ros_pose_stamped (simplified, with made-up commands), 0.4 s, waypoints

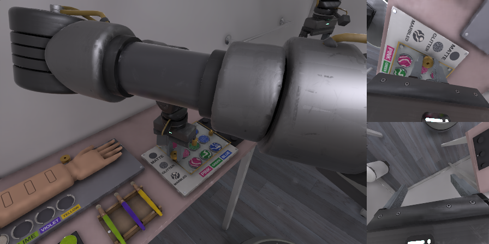R 505 -279 229, 0 0 -100, 0 100 0, 110. L 421 310 39, 0 0 -100, 85 53 0, 25. Base. Camera 20 497 521, 69 -37 -63, -45 -89 2
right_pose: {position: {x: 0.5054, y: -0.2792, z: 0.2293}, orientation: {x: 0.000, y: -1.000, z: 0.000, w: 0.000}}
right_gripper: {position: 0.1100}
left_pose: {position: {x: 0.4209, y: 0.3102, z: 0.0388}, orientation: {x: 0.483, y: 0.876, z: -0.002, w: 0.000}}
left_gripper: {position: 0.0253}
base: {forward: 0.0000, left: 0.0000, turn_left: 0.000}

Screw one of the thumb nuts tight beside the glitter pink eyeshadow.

right_pose: {position: {x: 0.5057, y: -0.2791, z: 0.2291}, orientation: {x: 0.000, y: -1.000, z: 0.000, w: 0.001}}
left_pose: {position: {x: 0.4211, y: 0.3102, z: 0.0385}, orientation: {x: 0.806, y: 0.591, z: -0.001, w: 0.000}}
left_gripper: {position: 0.0174}
base: {forward: 0.0002, left: 0.0000, turn_left: 0.000}
